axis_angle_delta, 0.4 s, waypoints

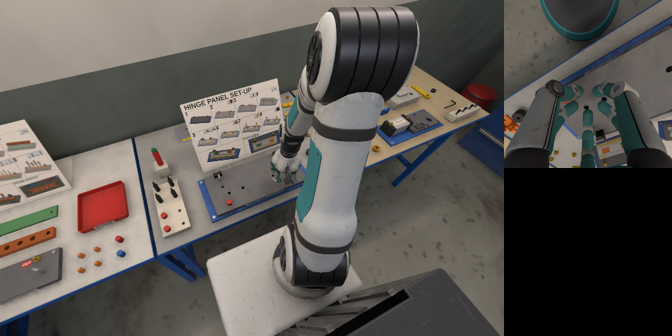R 391 -145 86, 0 0 -100, 99 11 0, 33, tips 0 -24 146, 23 -7 146, 14 20 147, -15 20 146, -24 -7 147. Base. Head -23 55. Camera 7 157 825, 52 -23 -82, -40 -92 0

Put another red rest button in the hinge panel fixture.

position: -0.2 15.0 0.1; rotation: 0.21 0.20 -0.96 1.7; gripper: 3.3; thumb: 0.0 0.1 0.0; index: 0.1 0.0 0.0; middle: 0.0 0.0 0.0; ring: 0.0 0.0 0.0; little: 0.0 0.0 0.0
base: 0.0 0.0 0.0
